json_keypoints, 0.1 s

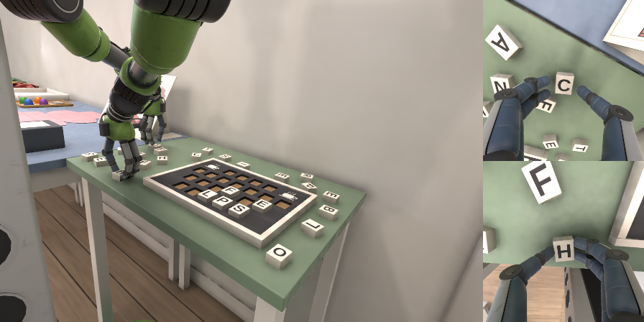R 151 203 22, 1 -1 -100, 31 -95 2, 27, tips 0 -21 145, 12 23 146, -12 23 146. L 343 395 41, -2 -1 -100, 88 47 -2, 39, tips 0 29 145, 12 -27 147, -12 -27 147. Base. Camera -89 -453 296, 69 65 -32, 71 -70 9
{"right": {"points": [150.3, 205.1, 142.0, 144.3, 225.6, 21.6, 158.6, 181.0, 22.4], "thumb": [0.0, -21.3, 145.1], "index": [11.5, 22.7, 146.4], "middle": [-11.5, 22.6, 146.4]}, "left": {"points": [344.9, 395.5, 160.6, 369.0, 408.6, 40.2, 316.9, 381.0, 41.1], "thumb": [0.0, 28.9, 145.3], "index": [11.5, -27.4, 146.6], "middle": [-11.5, -27.0, 146.6]}, "base": [0.0, 0.0, 0.000]}

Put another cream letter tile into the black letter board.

{"right": {"points": [149.9, 205.0, 150.6, 146.3, 217.8, 30.3, 155.6, 188.7, 30.9], "thumb": [0.0, -8.3, 140.6], "index": [11.5, 11.9, 143.5], "middle": [-11.5, 11.8, 143.5]}, "left": {"points": [344.8, 395.4, 160.6, 369.0, 408.6, 40.2, 316.9, 381.1, 41.1], "thumb": [0.0, 29.0, 145.3], "index": [11.5, -27.0, 146.6], "middle": [-11.5, -27.2, 146.5]}, "base": [0.2, -0.1, 0.000]}
